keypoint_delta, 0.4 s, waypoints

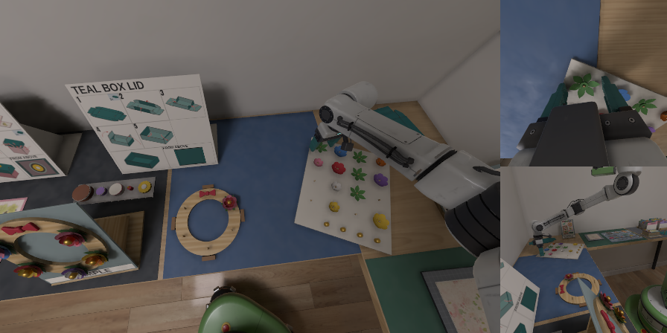R 276 552 339, 0 100 0, 96 0 27, 67. Base. Head 29 66. Camera 575, 0 91 41, 100 0 0

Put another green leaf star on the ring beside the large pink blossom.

R501503499504499502495499500 B500500500
